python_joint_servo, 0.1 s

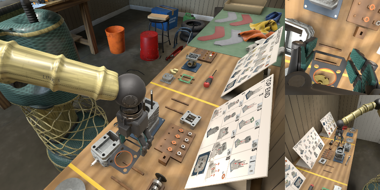R joints 150 39 20 103 -49 -64 131, 718 -364 132, 0 0 -100, 97 -24 0, 77. Torso joints 464. Base. Camera 877 -678 655, -27 70 -66, 94 33 -4
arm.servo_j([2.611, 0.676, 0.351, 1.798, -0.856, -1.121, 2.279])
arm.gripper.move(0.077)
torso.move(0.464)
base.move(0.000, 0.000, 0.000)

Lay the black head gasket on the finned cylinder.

arm.servo_j([2.667, 0.663, 0.378, 1.749, -0.805, -1.225, 2.251])
arm.gripper.move(0.064)
